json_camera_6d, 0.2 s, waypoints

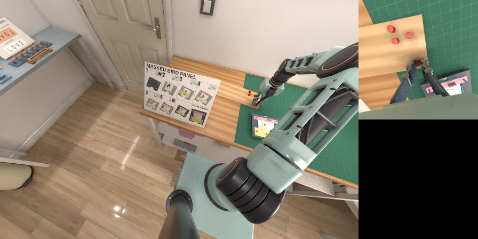R 522 -112 811, 0 48 88, 94 31 -17, 16. Base. Head 20 62. Camera 1514, 0 -47 -88
{"arm": {"position": [0.522, -0.112, 0.811], "rotation": [0.354, -0.821, 0.447, 0.935, 0.311, -0.169], "gripper": 0.016}, "base": [0.000, 0.000, 0.000], "head": [0.349, 1.082]}

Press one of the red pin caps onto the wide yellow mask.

{"arm": {"position": [0.522, -0.112, 0.811], "rotation": [0.354, -0.822, 0.446, 0.935, 0.311, -0.169], "gripper": 0.000}, "base": [0.000, 0.000, 0.000], "head": [0.348, 1.081]}
